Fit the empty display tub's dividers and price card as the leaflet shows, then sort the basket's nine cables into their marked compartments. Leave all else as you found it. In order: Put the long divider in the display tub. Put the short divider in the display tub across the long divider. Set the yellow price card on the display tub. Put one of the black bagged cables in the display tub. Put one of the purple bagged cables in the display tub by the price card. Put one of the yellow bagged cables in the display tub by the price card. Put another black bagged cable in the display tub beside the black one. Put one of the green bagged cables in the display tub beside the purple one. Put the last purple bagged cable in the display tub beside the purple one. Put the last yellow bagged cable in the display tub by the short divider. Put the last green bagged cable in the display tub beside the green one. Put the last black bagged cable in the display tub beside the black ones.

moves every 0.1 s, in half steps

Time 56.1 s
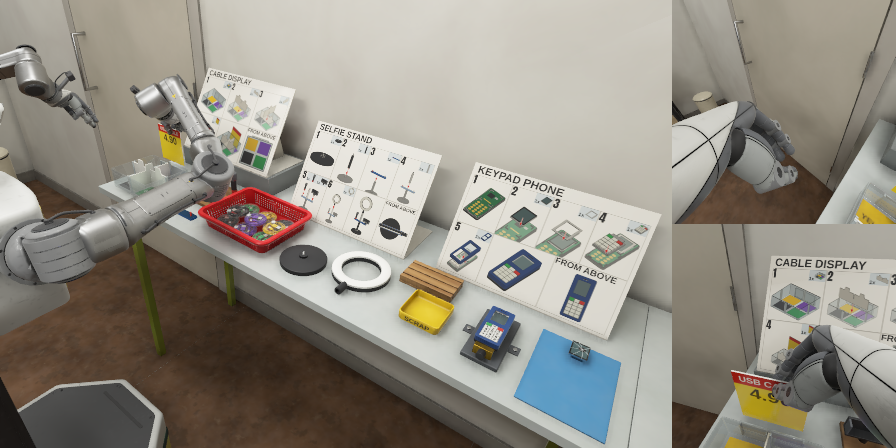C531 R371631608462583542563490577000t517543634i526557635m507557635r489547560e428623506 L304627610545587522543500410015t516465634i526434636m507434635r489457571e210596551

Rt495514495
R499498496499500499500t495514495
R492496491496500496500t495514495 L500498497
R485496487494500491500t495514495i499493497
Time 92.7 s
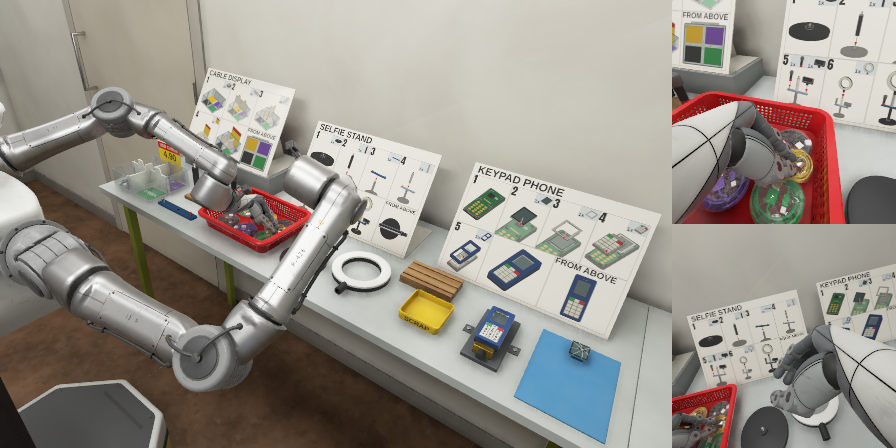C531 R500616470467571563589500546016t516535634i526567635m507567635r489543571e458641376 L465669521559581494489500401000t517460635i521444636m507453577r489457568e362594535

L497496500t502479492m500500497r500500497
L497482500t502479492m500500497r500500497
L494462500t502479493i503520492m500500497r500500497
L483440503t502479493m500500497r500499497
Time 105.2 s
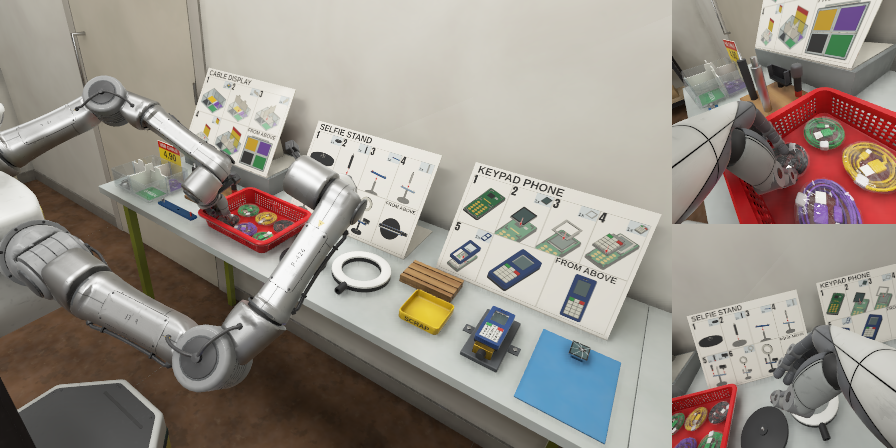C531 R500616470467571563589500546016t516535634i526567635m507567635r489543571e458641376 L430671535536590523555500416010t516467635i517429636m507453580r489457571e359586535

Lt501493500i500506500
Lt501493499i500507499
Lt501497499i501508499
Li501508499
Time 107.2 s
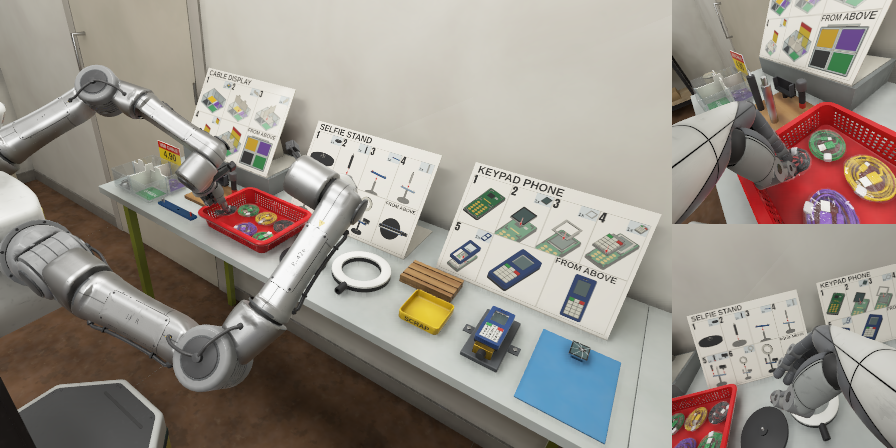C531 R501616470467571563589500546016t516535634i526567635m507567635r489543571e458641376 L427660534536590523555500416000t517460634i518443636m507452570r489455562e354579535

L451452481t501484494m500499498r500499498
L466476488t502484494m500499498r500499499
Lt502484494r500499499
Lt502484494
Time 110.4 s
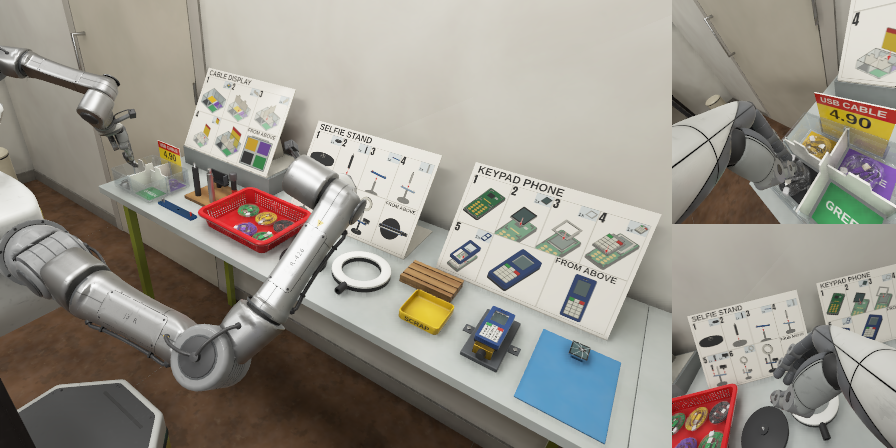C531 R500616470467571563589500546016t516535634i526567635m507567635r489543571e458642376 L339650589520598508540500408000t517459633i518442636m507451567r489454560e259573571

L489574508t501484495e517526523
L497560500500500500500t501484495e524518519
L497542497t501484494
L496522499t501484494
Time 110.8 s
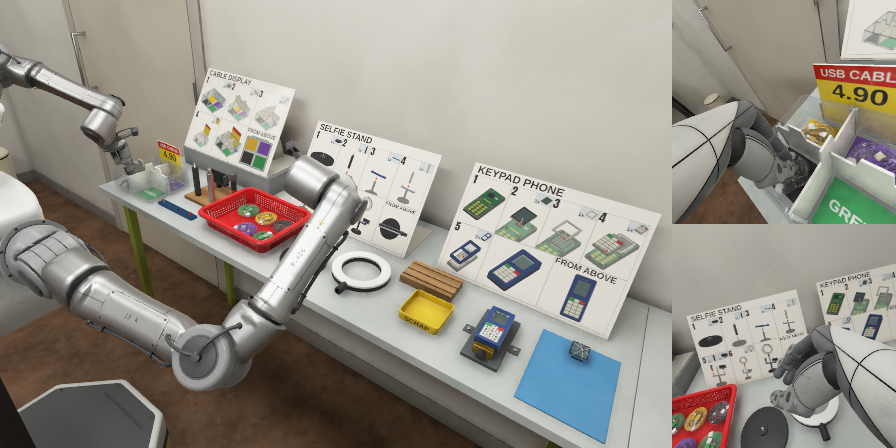C531 R501617470467571563589500546016t516535634i526567635m507567635r489543571e458642376 L338663590519598508540500408000t517459634i518442636m507451567r489454560e262577575

Lt501484494
L497500500t501484494
Lt501484494
Lt501485494
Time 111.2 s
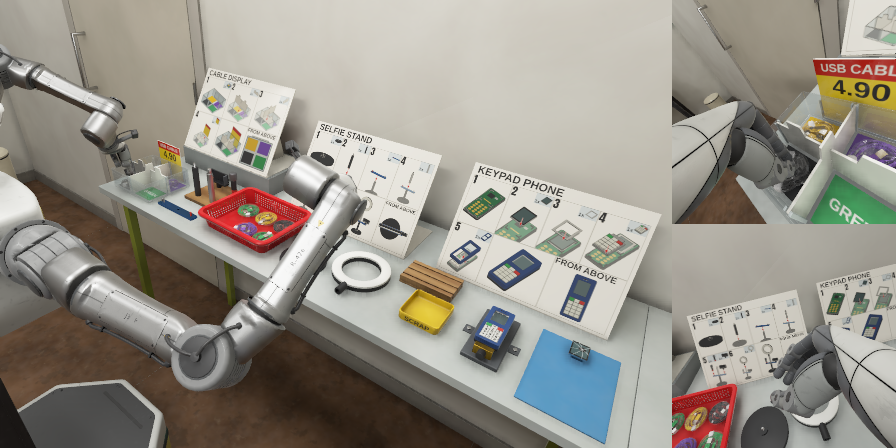C531 R500616470467571563589500546016t516535634i526567635m507567635r489543571e458642376 L338664590519598508540500408000t517459634i518442636m507451567r489454560e262577575

Lt501489496i503516494m500501502r500500502
L499496499t499499498i500501498m500502507r500501506
Lt498508500i498488500m500500509r500503510
L497496500t498510501i498487499m500499508
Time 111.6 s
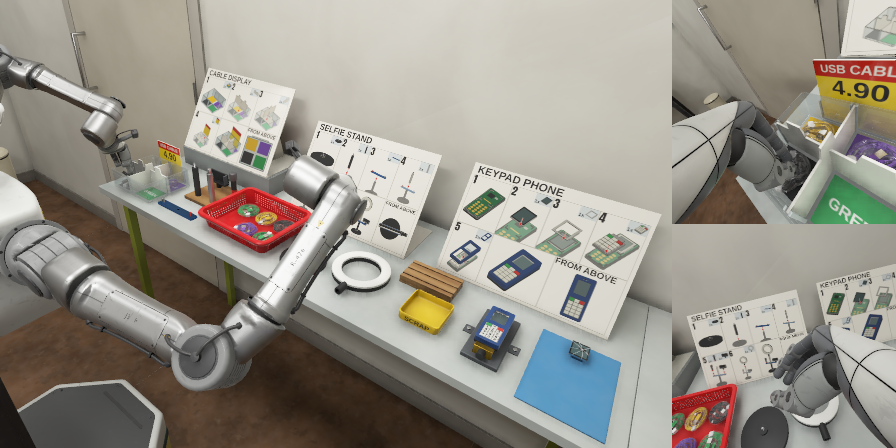C531 R500616470467571563589500546016t516535634i526567635m507567635r489543571e458642376 L338664590519598508540500408000t517459633i518442636m507453572r489455564e262577575

Lm500500506r500501505
Lt499504501
Lt500501500i500499500
hold
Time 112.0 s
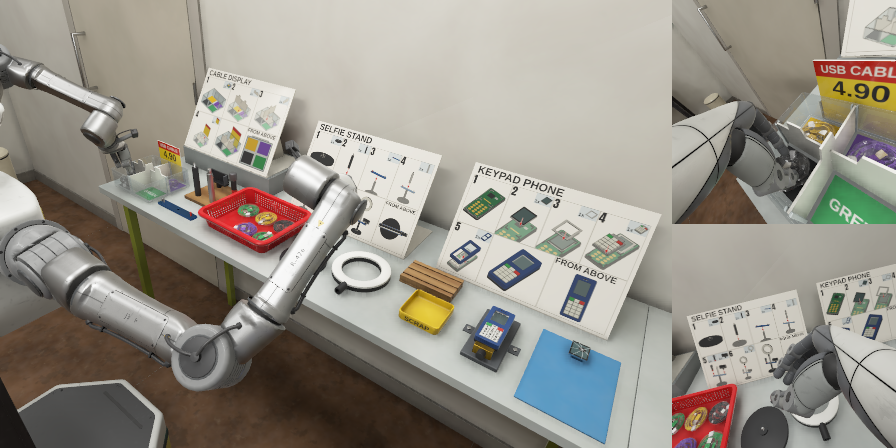C531 R500616470467571563589500546016t516535634i526567635m507567635r489543571e458642376 L338664590519598508540500408011t515469635i516430635m507453580r489456571e262577575

hold
hold
L499470499t500502500i500498500
L500442497t499505500i500494500
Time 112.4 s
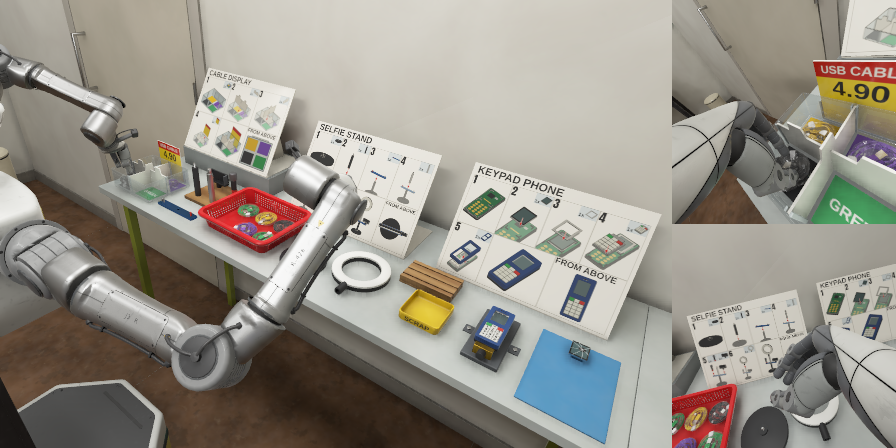C531 R501617470467571563589500546016t516535634i526567635m507567635r489543571e458642376 L338662590519598508540500408012t515469634i517430635m507453580r489456571e261577574

L509418492501498499500t499507500i500493500
L523416480501498496500t499505500
L549438461504498493500e547462485
L571470444506496492500e586462491
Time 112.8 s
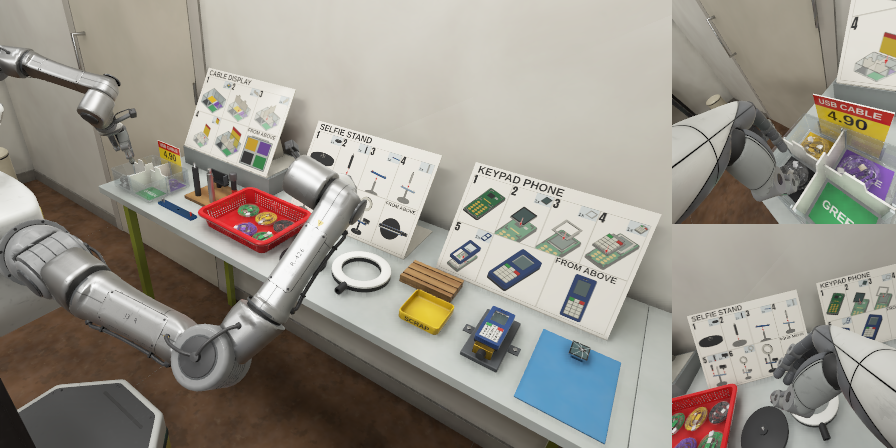C531 R500616470467571563589500546016t516535634i526567635m507567635r489543571e458642376 L343646586522597510541500409021t514475634i517423635m507453580r489456571e262571570

L586486436506494489500e608468493
L587488434506494489500e608474490
L586488433506496489500e609476483
L583490433506496489500e608480479
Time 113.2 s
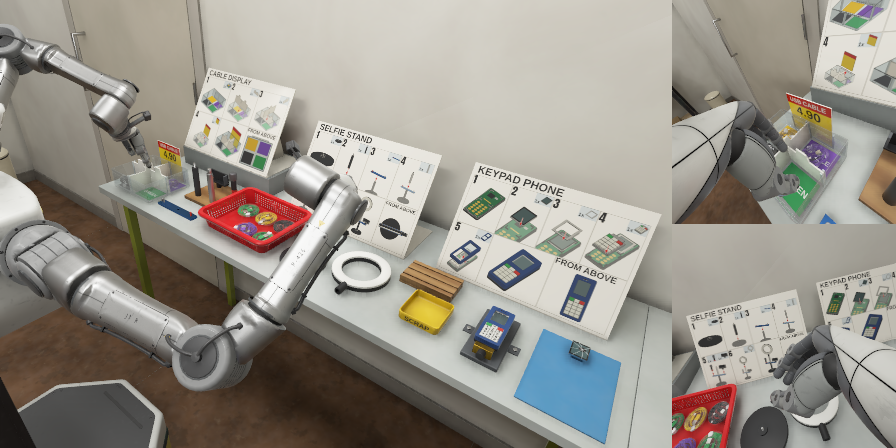C531 R501617470467571563589500546016t516535634i526567635m507567635r489543571e458642376 L360644575527595515544501410021t514476634i517423635m507453580r489456571e285564568

L584492434506496486500e608484473
L584494434506496486500e605490467
L584496432504496487500e607494460
L583498430506494489500
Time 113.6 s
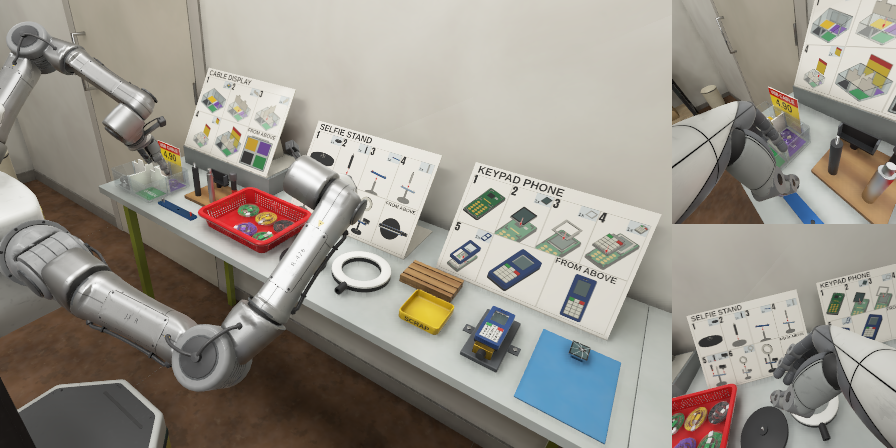C531 R501617470467571563589500546016t516535634i526567635m507567635r489543571e458642376 L380643559535591521548501412021t514476634i517423635m507453580r489456571e307561561

L584498432507494487500
L583500433506496486500
L586502436504496487500
L588506444504496487500
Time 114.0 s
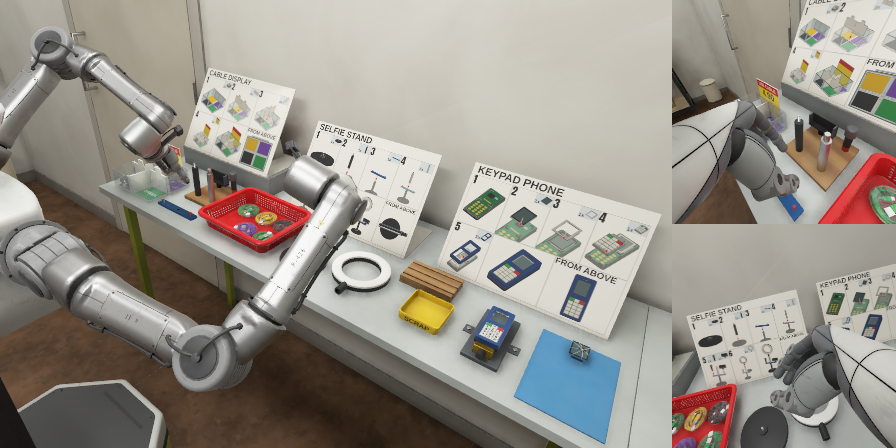C531 R501617470467571563589500546016t516535634i526567635m507567635r489543571e458641376 L399643546541587526552501415021t514476634i517423635m507453580r489456571e327562550

L594516461506496489500e587526446
L596524481506498489500
L598534505506498489500
L590540524504498490500
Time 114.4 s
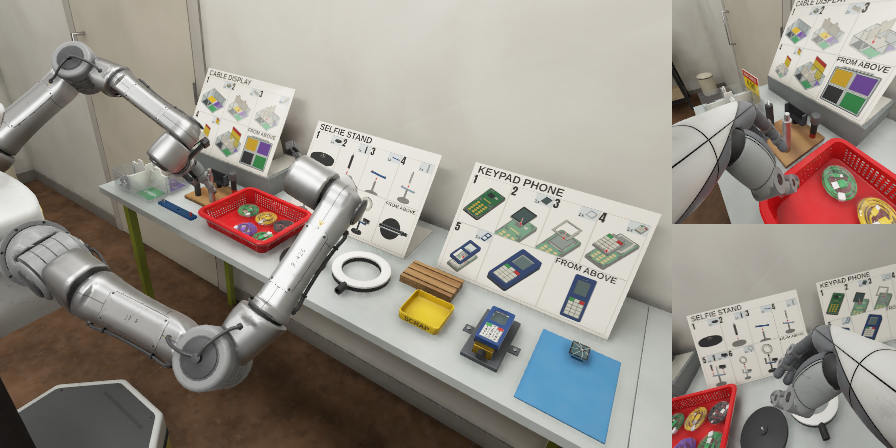C531 R501617470467571563589500546016t516535634i526567635m507567635r489543571e458641376 L419647541546583531555501416021t514476634i517423635m507453580r489456571e344569540

L575536531
L556526526503500494500
R496496499 L530512516
hold
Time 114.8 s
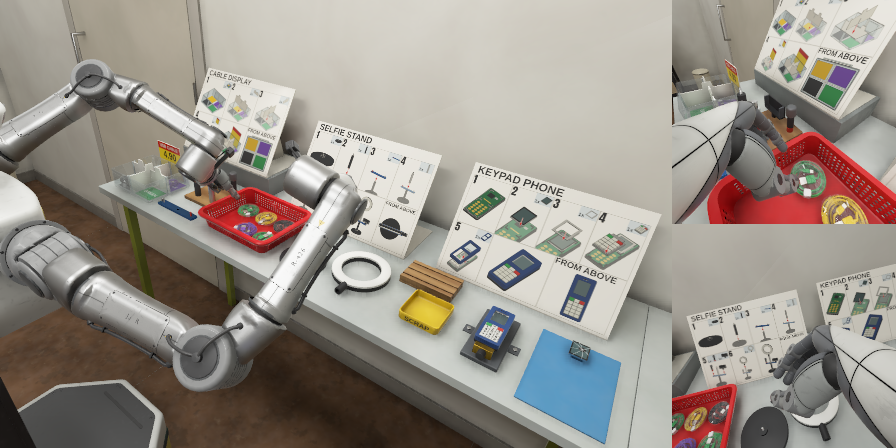C531 R501617470467571563589500546016t516535634i526567635m507567635r489543571e458641376 L432654546548581533556500417021t514476634i517423635m507453580r489456571e352578538

hold
hold
hold
hold
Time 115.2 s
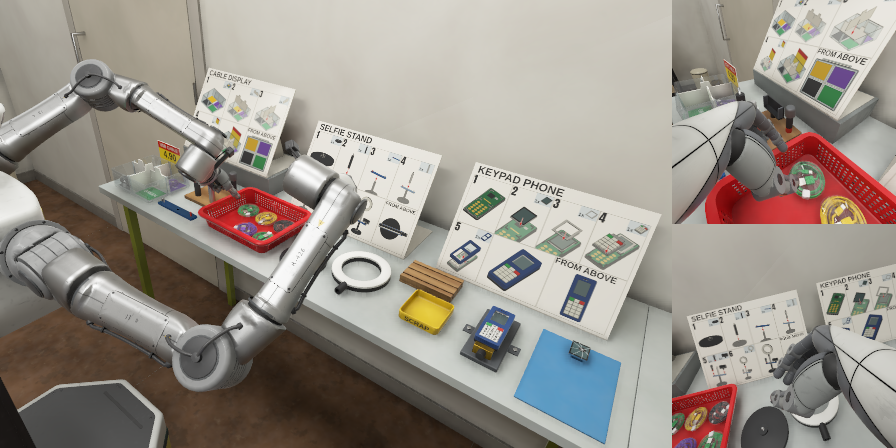C531 R500616470467571563589500546016t516535634i526567635m507567635r489543571e458641376 L432653546549581533555500417021t514476634i517423635m507453580r489456571e352578538

L514518509497496503500
L531538520496492504500
L545560529494488506500
L546568530494488506500
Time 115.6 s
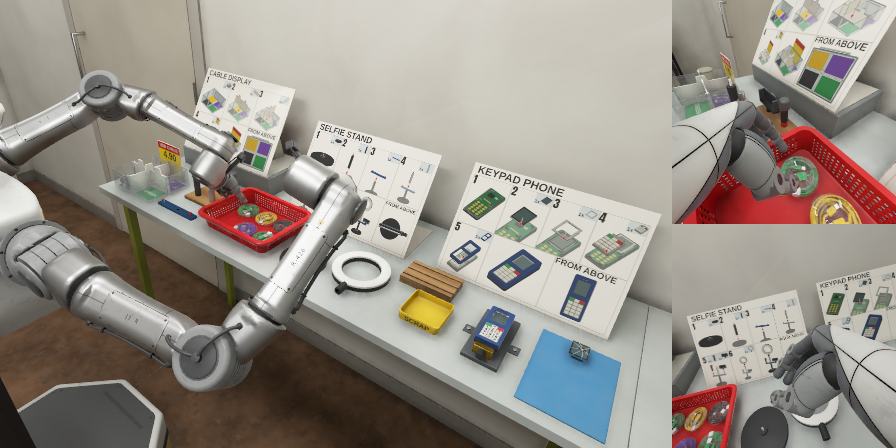C531 R501616470467571563589500546016t516535634i526567635m507567635r489543571e458641376 L438661549545583533560500420021t514476634i517423635m507453580r489456571e357586537

L529564519
L510548507499498501500
L497524500
hold
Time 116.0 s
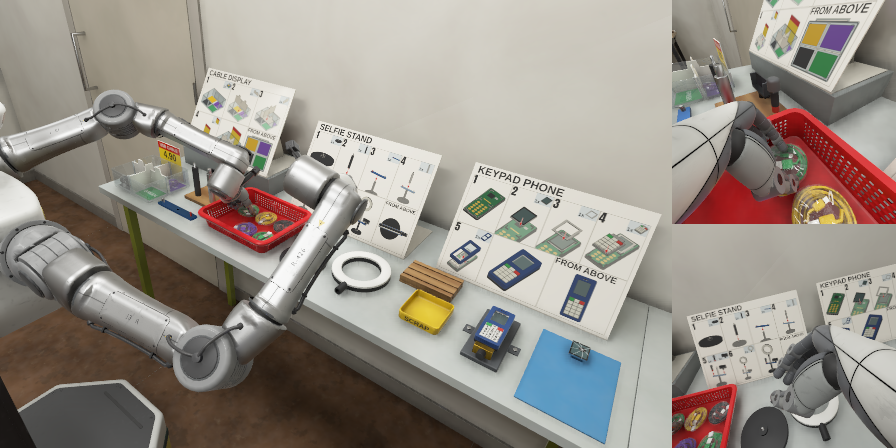C531 R500616470467571563589500546016t516535634i526567635m507567635r489543571e458641376 L442671552541585533562500422021t514476634i517424635m507453580r489456571e362595536

Li499499501
hold
Lt500498500
Lt501495500i500503500
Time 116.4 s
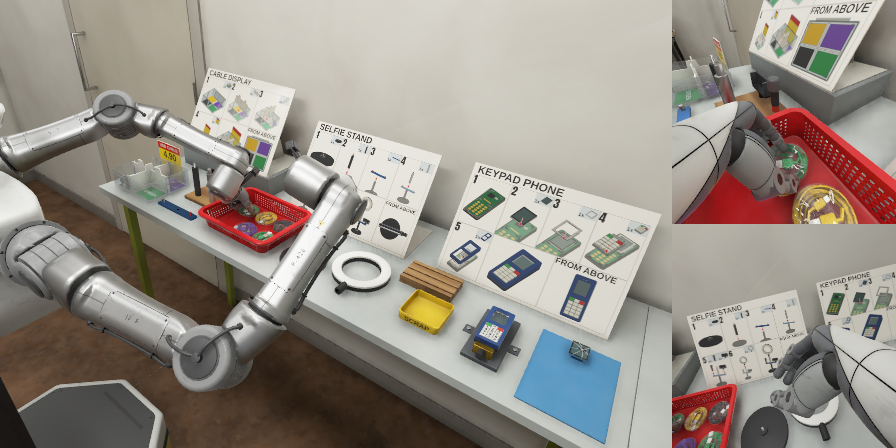C531 R501616470467571563589500546016t516535634i526567635m507567635r489543571e458641376 L442671552542585533562500422021t514476634i516424636m507453580r489456571e362595536

Lt501495500i500506500
Lt501495500i500506500
Lt501496500i500507500
Lt501495500i500508499
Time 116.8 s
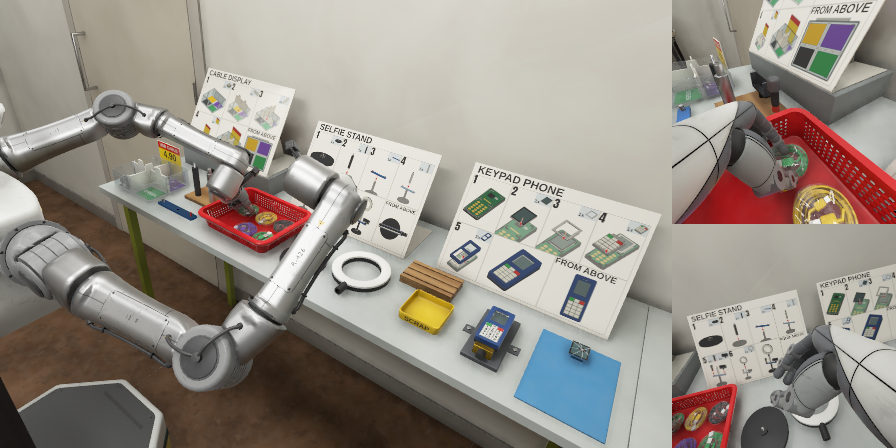C531 R500616470467571563589500546016t516535634i526567635m507567635r489543571e458641376 L442671552542585533562500422013t515470634i517428636m507453580r489456571e362595536

Li501508499
Lt501495500i501508499
L497500500t501495500
Lt501494500i500506500
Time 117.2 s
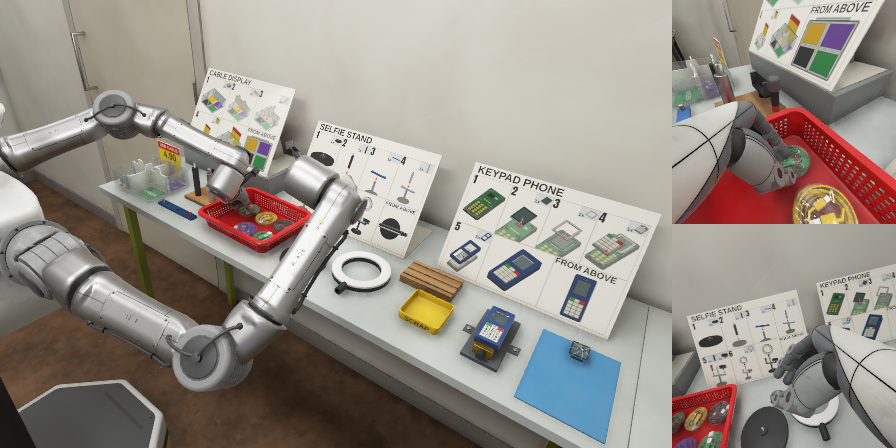C531 R501616470467571563589500546016t516535634i526567635m507567635r489543571e458641376 L442671552542585533562500422007t516467635i517435636m507453580r489456571e362596536

Lt501494500i500506500
Lt501493500i500507500
Lt501493499i501508499
Lt501492499i501509498
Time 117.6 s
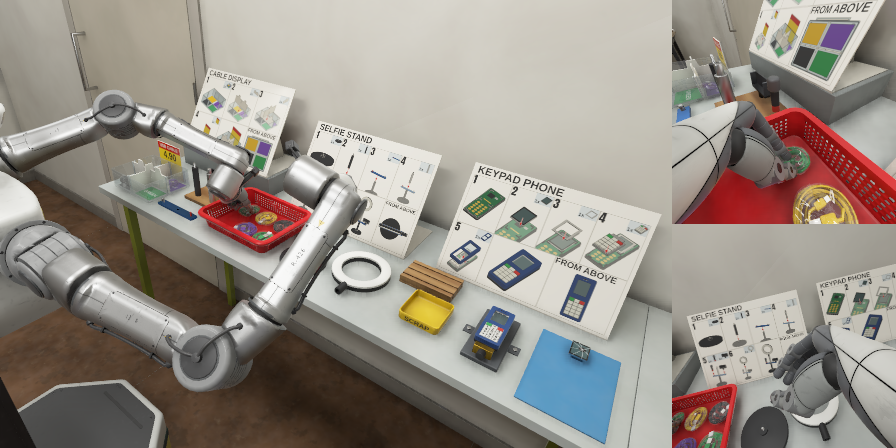C531 R500616470467571563589500546016t516535634i526567635m507567635r489543571e458641376 L442671552542585533562500422000t516462635i517440637m507453580r489456571e362595536

Lt501492499i501509497
Lt501497499i501505499
Lt501490497i502511497m500500499r500500499
Lt502483494i503518494m500500496r500500497
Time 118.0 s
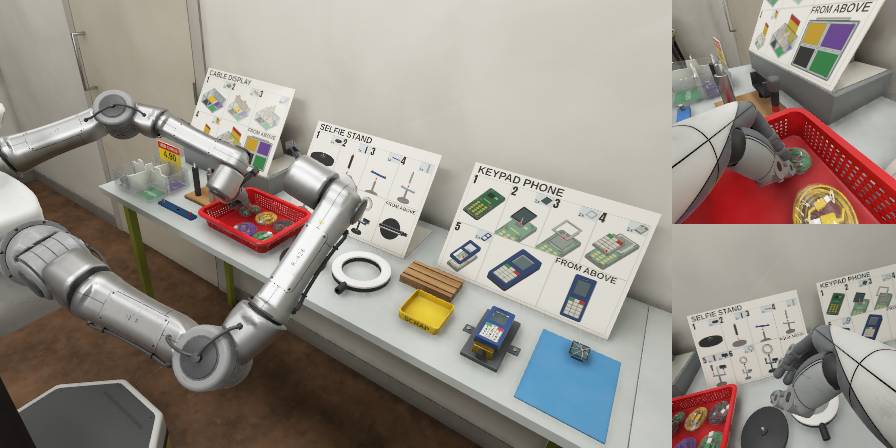C531 R500616470467571563589500546016t516535634i526567635m507567635r489543571e458641376 L442671552542585533562500422000t517460635i518442636m507453580r489456571e362596536

Lt503479492i504522491
Lt503479492m500500497r500500497
L497496500t502479492m500500497r500500497
L497480500t502479493m500500497r500500497
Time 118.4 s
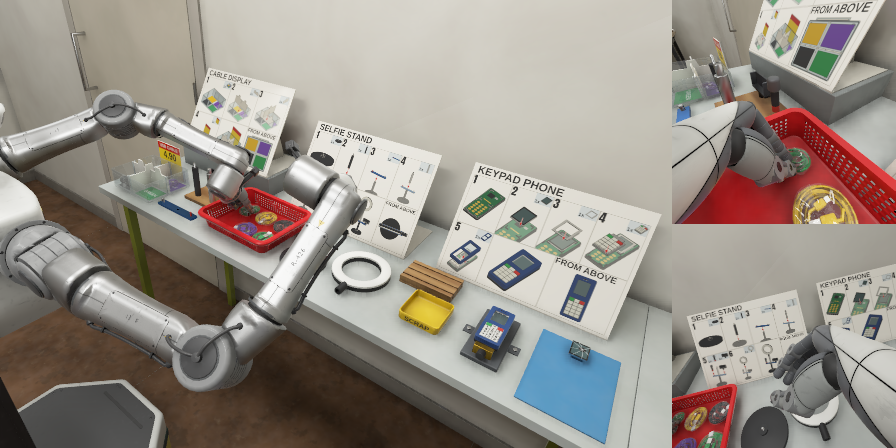C531 R500616470467571563589500546016t516535634i526567635m507567635r489543571e458641376 L442671552542585533562500422000t517460635i518443636m507453575r489456567e362595536

L496458499t503479493m500500497r500499497
L483434491t503479492m500500497r500499497
L468420484t503478492m500500497r500499497
L454432478t503478492m500500497r500499497
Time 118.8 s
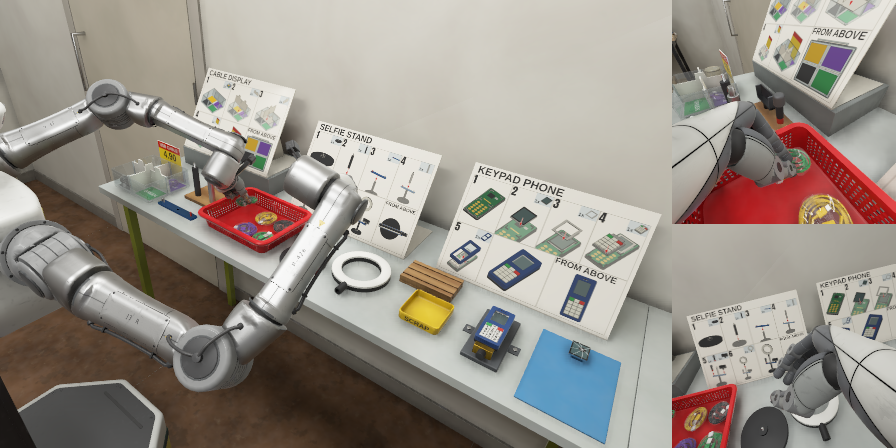C531 R501616470467571563589500546016t516535634i526567635m507567635r489543571e458641376 L439660550542585533562500422000t517461635i518443636m507453571r489455563e358587536

L451452478t503478492m500499497
L468476484t503478492r500499498
Lt503478492r500499499
Lt503478492
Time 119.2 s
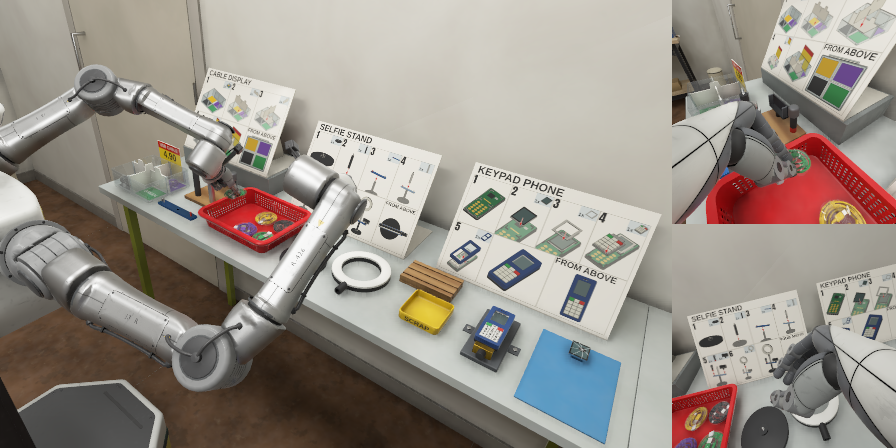C531 R500616470467571563589500546016t516535634i526567635m507567635r489543571e458641376 L433653547542585533562500422000t517461635i518443636m507452568r489454560e354581538

L497500500t503478492
Lt503478493
Lt503478493
Lt503479493
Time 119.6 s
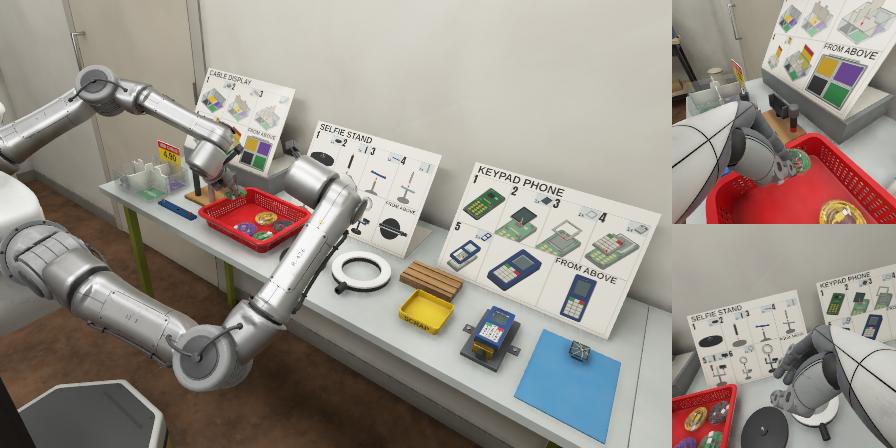C531 R500616470467571563589500546016t516535634i526567635m507567635r489543571e458641376 L433654547542585533562500422000t517460635i518443636m507452568r489454560e354581538

Lt503479492
Lt503479492
Lt503479492
Lt503479493
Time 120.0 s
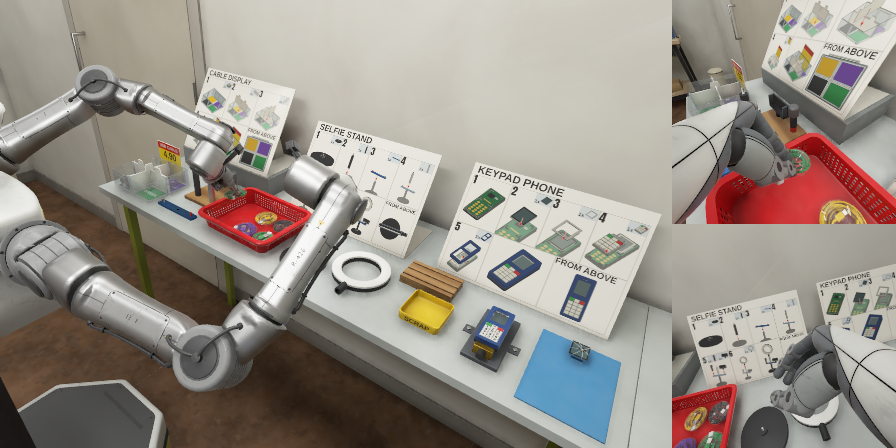C531 R501616470467571563589500546016t516535634i526567635m507567635r489543571e458641376 L433654547542585533562500422000t517461635i518443636m507452568r489454560e354581538

Lt503479493
Lt503479493
Lt503479492
Lt503479492
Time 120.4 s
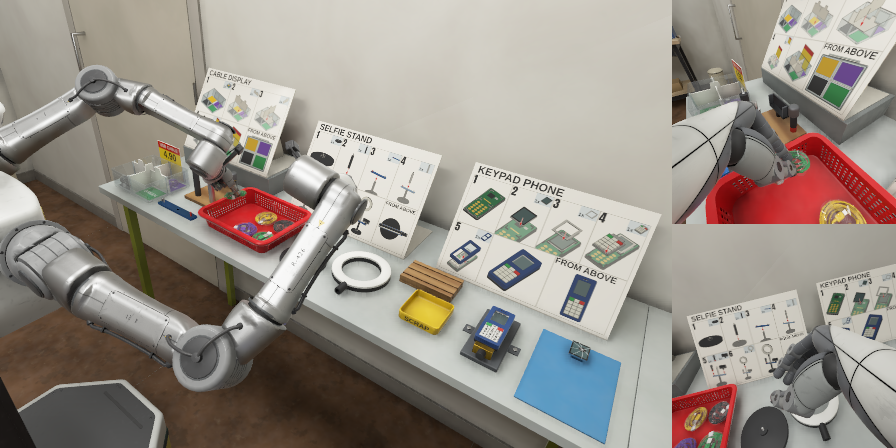C531 R501616470467571563589500546016t516535634i526567635m507567635r489543571e458641376 L433654547542585533562500422000t517460635i518443636m507452568r489454560e354581538

Lt503479493
Lt503479493
L494496500t503479493
L475488491499500501500t503479493
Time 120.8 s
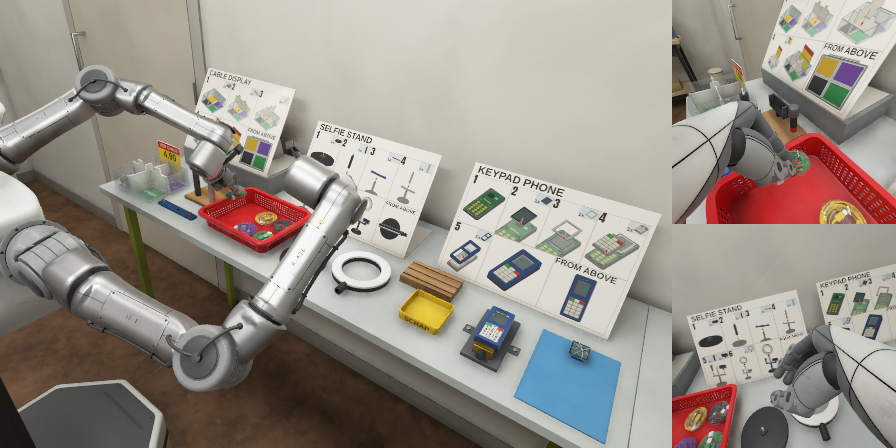C531 R501616470467571563589500546016t516535634i526567635m507567635r489543571e458641376 L433654547542585533562500422000t517460635i518443636m507452568r489454560e354581538

L452476480497502503500t503479493
L427462471497502506500t503479492
L410456468494502508500t503479492
L400458480493504513500t503479493
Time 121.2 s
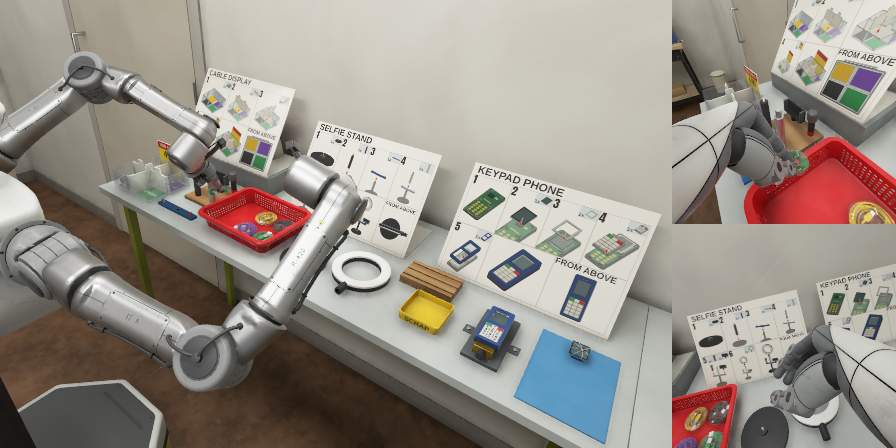C531 R500616470467571563589500546016t516535634i526567635m507567635r489543571e458641376 L420647542539587530561500421000t517460635i518443636m507452568r489454560e346572541

L395466502490504515500t503479493e432458536
L398476527487504518500t503479493
L400486547487504521500t503479493
L406492561487506521500t503479493
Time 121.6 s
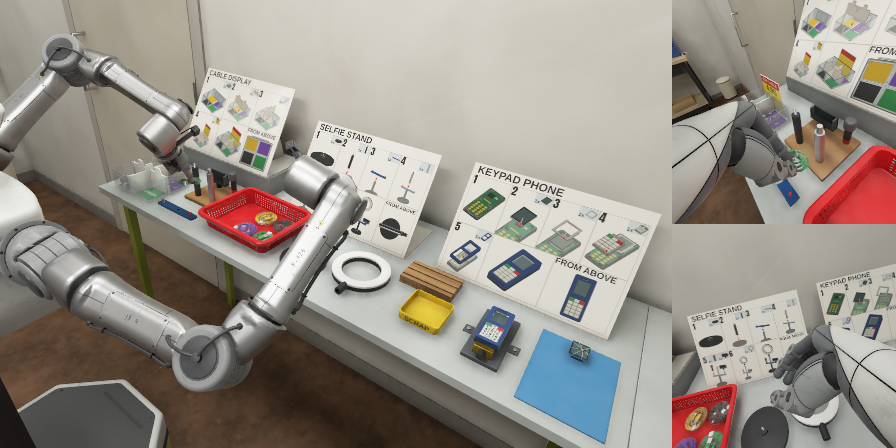C531 R500616470467571563589500546016t516535634i526567635m507567635r489543571e458641376 L399643546530593522558501418000t517460635i518443636m507452568r489454560e330565551

L409496567487506521500t503479493
L409498570487506521500t503479492
L409498570487506521500t503479492
L410500568487506521500t503479492e415506541
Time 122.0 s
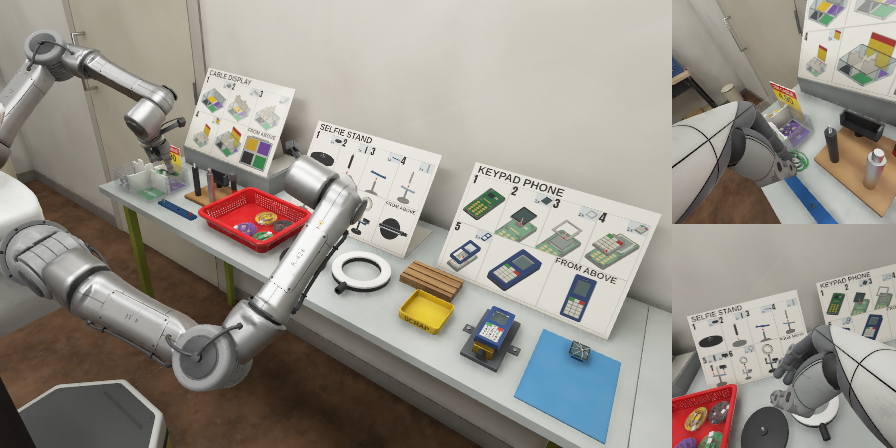C531 R501616470467571563589500546016t516535634i526567635m507567635r489543571e458642376 L380642560518598512553501415000t517460635i518443636m507452568r489454560e311566563

L412502567487506521500t503479493e416508534
L412508567488506520500t503479493e420514533
L414518564488506520500t503479493e426520533
L434546547491504514500t503479493e456528529
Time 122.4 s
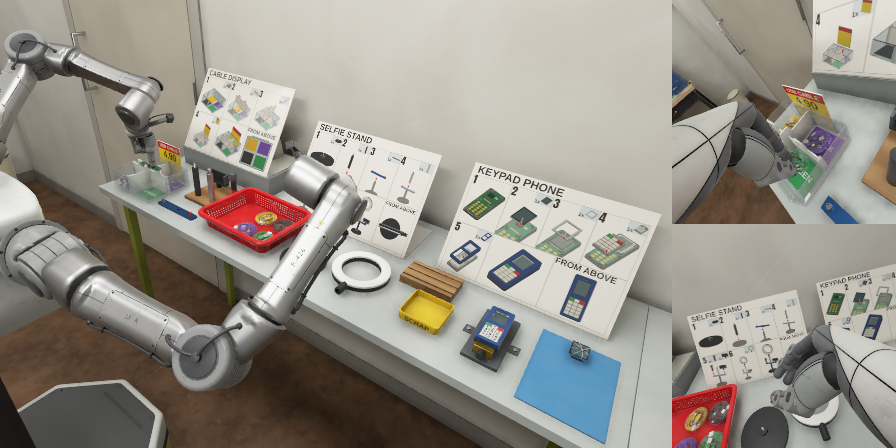C531 R500616470467571563589500546016t516535634i526567635m507567635r489543571e458642376 L362645573504600503549500413000t517460635i518443636m507452568r489454560e293568570

L457574528494502508500t503479492
L480586511t503479492
L494580503t503479492
L499564499t503479493
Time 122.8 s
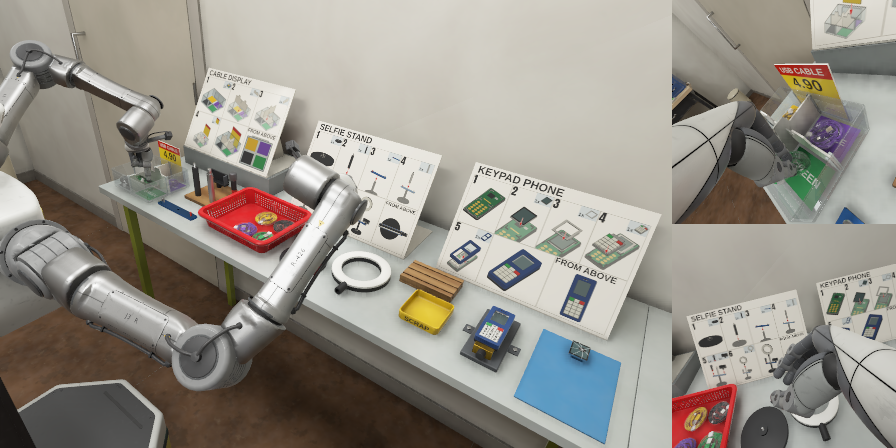C531 R501617470467571563589500546016t516535634i526567635m507567635r489543571e458642376 L357661577500600500548500412000t517460635i518443636m507452568r489454560e293576576

L497544500t503479493
L496522499t503479493
L496508499500500500500t503479492
Lt502479492
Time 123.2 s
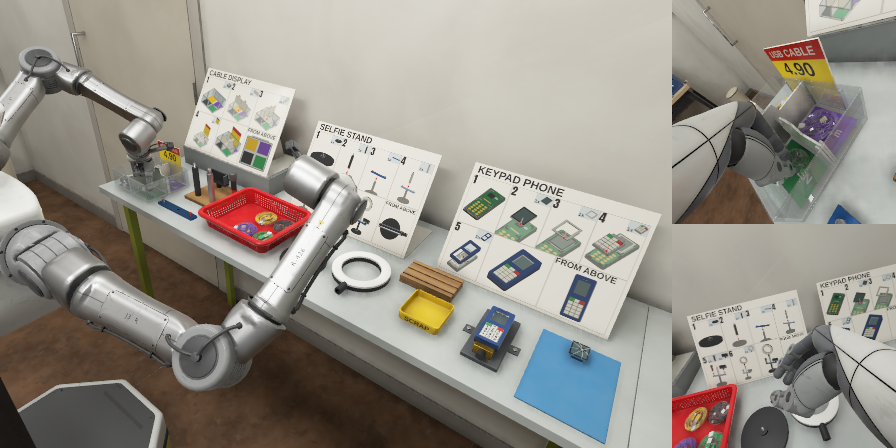C531 R500616470467571563589500546016t516535634i526567635m507567635r489543571e458642376 L356667577500600500548500412000t517460635i518443636m507452568r489454560e295579577

Lt502479492
Lt502479493i504521492
L497496500t502485495i503514495m500500502r500501502
Lt500497497i500500498m500501506r500502506
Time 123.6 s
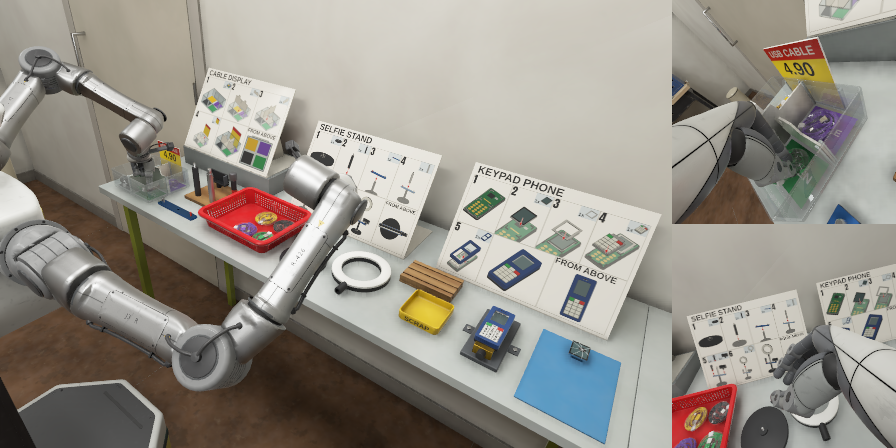C531 R501616470467571563589500546016t516535634i526567635m507567635r489543571e458642376 L356667577500600500548500412000t517461635i518444636m507452568r489454561e295579577

L497496500t499506499i499488500m500499508r500501508
Lt499508499i497483500m500501509r500500507
Li498487500m500500503r500501505
Li499496500m500500502
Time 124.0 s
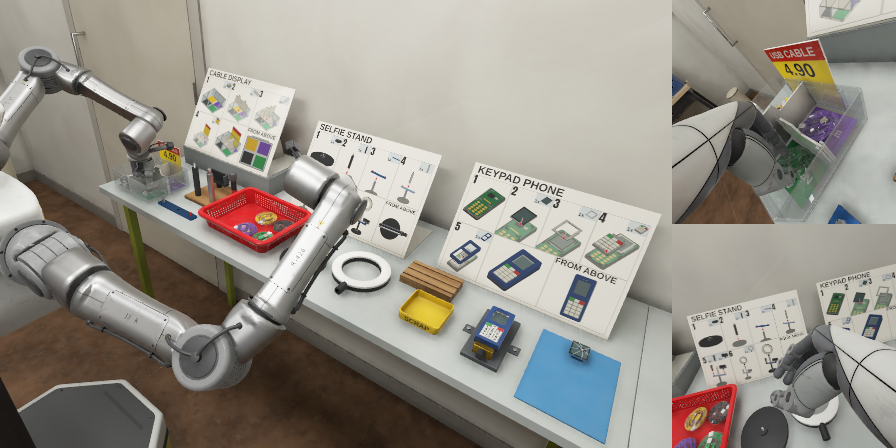C531 R501616470467571563589500546016t516535634i526567635m507567635r489543571e458642376 L356667577500600500548500412009t516467634i516431636m507453578r489455569e295579577

Lt500501500m500500502
Li500501500r500500501
L499496499t500501500i500499500
L497474500t499505500i500496500
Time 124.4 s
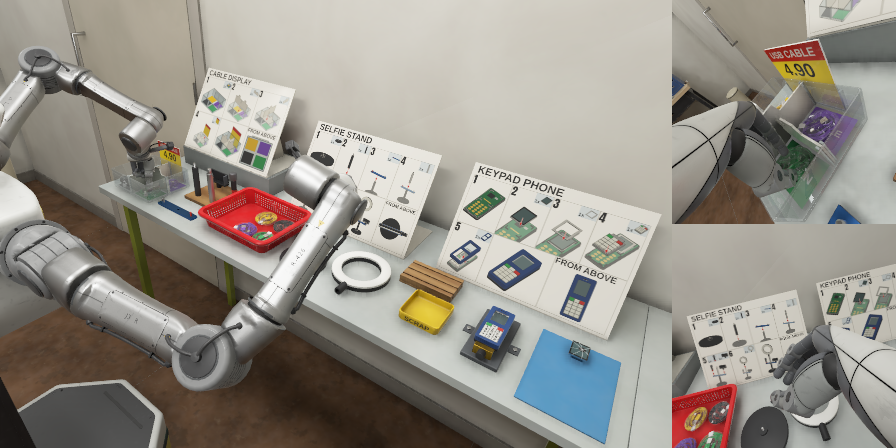C531 R501616470467571563589500546016t516535634i526567635m507567635r489543571e458642376 L357667577500600500548500412012t515469634i516429636m507453580r489456571e295579577

L497446500t499507500i500494500
L500418497i500495500e479460479
L504404493501502499500e485454473
L530416476503502494500e510462473
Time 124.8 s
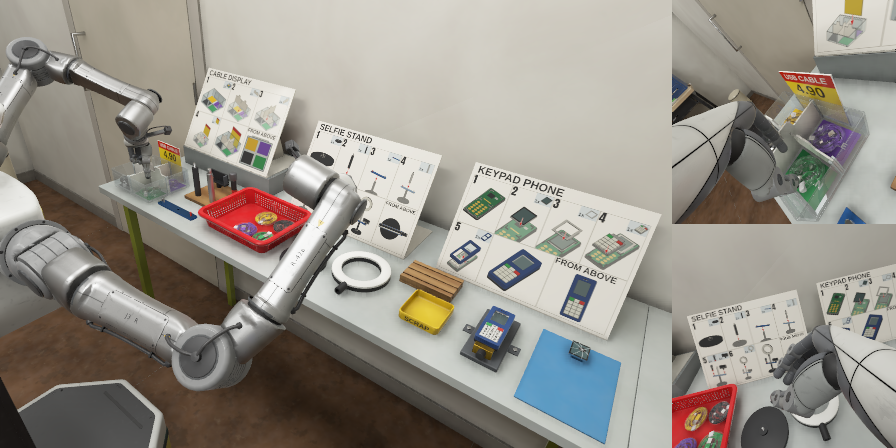C531 R500616470467571563589500546016t516535634i526567635m507567635r489543571e458642376 L357652576501600500548500412021t514475634i516423636m507453580r489456572e291572573

L556442457503504492500e543474475
L577468444506506489500e568482472
L583480439506506486500e575486471
L584488434506506486500e580490470
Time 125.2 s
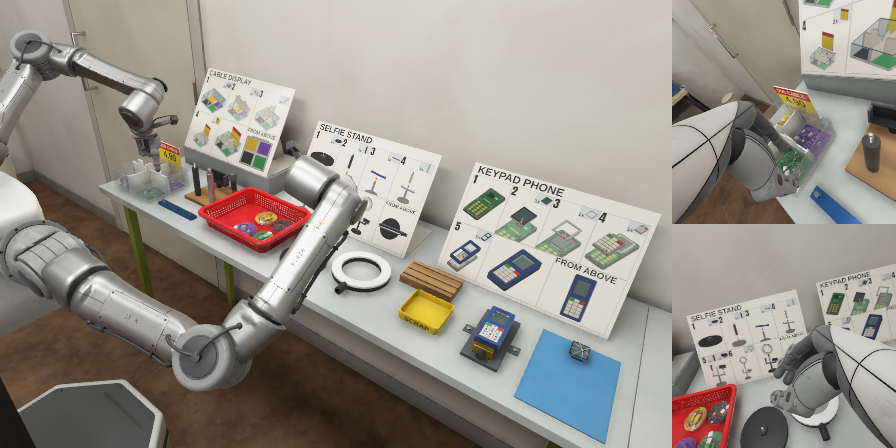C531 R501617470467571563589500546016t516535634i526567635m507567635r489543571e458642376 L372643566508600504545500411022t514476634i516423636m507453580r489456572e302567567

L583492436506506486500e580494467
L583496436506506483500e580498464
L583498439506506483500e578502463
L581500437504506484500e577502458
